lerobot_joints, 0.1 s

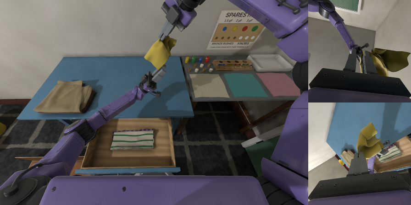R joints 126 26 82 73 -32 -89 -70, 585 -36 1240, 30 43 -85, -48 -70 -53, 2. L joints 49 19 116 73 45 -77 -109, 542 -39 1106, 1 -62 78, 100 1 0, 21. Torso joints 739. Base. Head 0 55. Camera 122 0 1444, 57 0 -82, 0 -100 0
{"right_j1.pos": 125.5, "right_j2.pos": 26.3, "right_j3.pos": 81.7, "right_j4.pos": 73.4, "right_j5.pos": -31.8, "right_j6.pos": -88.9, "right_j7.pos": -70.2, "right_grip.pos": 2, "left_j1.pos": 49.1, "left_j2.pos": 18.6, "left_j3.pos": 116.0, "left_j4.pos": 72.7, "left_j5.pos": 44.5, "left_j6.pos": -77.5, "left_j7.pos": -109.2, "left_grip.pos": 22, "t1.pos": 739.2, "forward.pos": 0.0, "left.pos": 0.0, "turn_left.pos": 0.0, "pan.pos": 0.0, "tilt.pos": 55.0}

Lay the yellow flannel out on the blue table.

{"right_j1.pos": 125.5, "right_j2.pos": 26.3, "right_j3.pos": 81.8, "right_j4.pos": 73.4, "right_j5.pos": -31.8, "right_j6.pos": -89.0, "right_j7.pos": -70.2, "right_grip.pos": 2, "left_j1.pos": 49.5, "left_j2.pos": 20.0, "left_j3.pos": 116.4, "left_j4.pos": 73.9, "left_j5.pos": 44.8, "left_j6.pos": -76.9, "left_j7.pos": -108.6, "left_grip.pos": 22, "t1.pos": 739.2, "forward.pos": 0.2, "left.pos": 0.0, "turn_left.pos": 0.0, "pan.pos": 0.0, "tilt.pos": 55.0}
